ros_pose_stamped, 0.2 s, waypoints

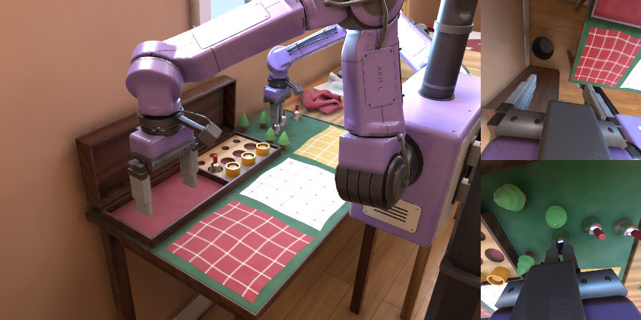R 593 -274 47, 0 0 -100, 0 -100 0, 12. L 329 476 268, 0 0 -100, 0 -100 0, 94. Base. Camera -137 888 692, 52 -69 -51, -79 -61 0
right_pose: {position: {x: 0.5935, y: -0.2738, z: 0.0475}, orientation: {x: -1.000, y: -0.001, z: -0.001, w: 0.000}}
right_gripper: {position: 0.0121}
left_pose: {position: {x: 0.3291, y: 0.4758, z: 0.2679}, orientation: {x: -1.000, y: 0.001, z: 0.000, w: 0.000}}
left_gripper: {position: 0.0940}
base: {forward: 0.0000, left: 0.0000, turn_left: 0.000}

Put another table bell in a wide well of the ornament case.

right_pose: {position: {x: 0.5930, y: -0.2740, z: 0.0476}, orientation: {x: -1.000, y: -0.001, z: -0.003, w: 0.002}}
right_gripper: {position: 0.0092}
left_pose: {position: {x: 0.3299, y: 0.4766, z: 0.2680}, orientation: {x: -1.000, y: 0.001, z: 0.000, w: 0.000}}
base: {forward: 0.0001, left: 0.0000, turn_left: -0.001}
